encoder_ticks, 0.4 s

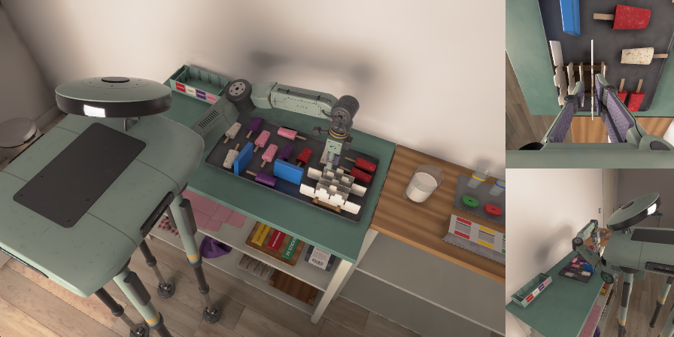R joints 13 110 81 78 -108 -101 -5, 546 -467 144, -1 -2 -100, 100 0 -1, 18. Torso joints 618. Base. Camera -288 -557 1124, 55 26 -79, 45 -89 2
2198,3294,2967,2940,817,897,1988,18,618,0,0,2048

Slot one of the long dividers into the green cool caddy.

2200,3280,2992,2934,833,906,1986,18,618,0,0,2048
